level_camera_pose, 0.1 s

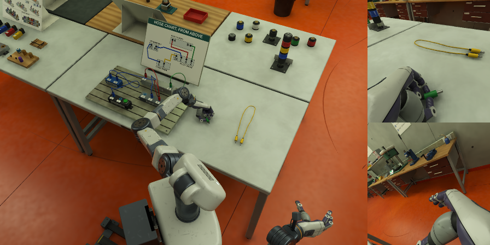R 446 1165 491, 32 38 87, 93 6 -36, 96, tips 15 -12 123, 21 106 124, 4 106 125, -13 107 122, -28 104 102. L 78 1400 1113, 21 86 -47, -91 -1 -41, 1, tips 18 -35 106, 19 -57 107, 7 -44 64, -10 -41 57, -21 -41 52. Base. Camera 1400, -3 78 62, 100 4 0
R611791373532538587593506464096t500500500i500500500m500500500r500500500l500500500 L520850528521586453409499459001t500500500i500500500m500500500r500500500l500500500 B500500500

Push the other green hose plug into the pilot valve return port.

L520841531519588457408501460000t501489494i502511494m500499499r499499499l500499499
